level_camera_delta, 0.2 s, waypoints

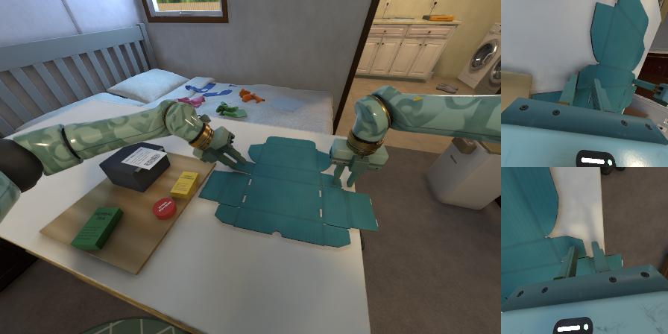R 247 376 353, -1 100 5, 97 2 -25, 28. L -47 365 421, 62 78 12, 78 -59 -20, 28. Base. Head 14 42. Camera 391, -1 67 74, 100 2 0

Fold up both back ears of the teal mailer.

R501506500500500499501 L520489496500500500499 B500500500
